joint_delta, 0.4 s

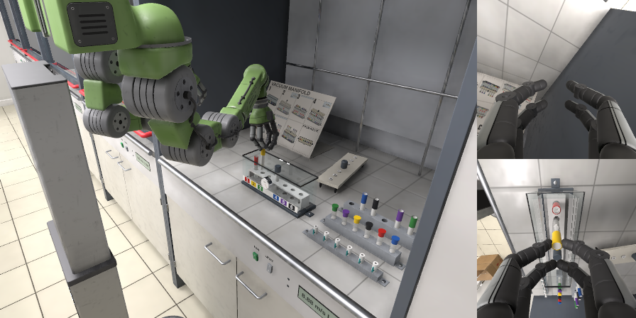R joints -30 29 39 45 91 165 126, 559 19 181, 1 -24 -97, 100 5 0, 11, tips 19 -12 147, 18 14 147, -18 7 144, -18 -7 144. L joints 30 -9 72 71 127 140 36, 510 443 266, 37 20 -91, -50 87 -1, 29, tips 18 22 147, 18 -23 146, -18 -22 146, -18 22 146. Torso joints 833. Base. Camera -170 -800 695, 53 72 -46, 80 -60 -1

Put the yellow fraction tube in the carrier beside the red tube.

R499500452541543452548489t500507497i500489496m500498499r500502499 L500499496503503496503501i500500500m500501499r500499499 T502 B500500500
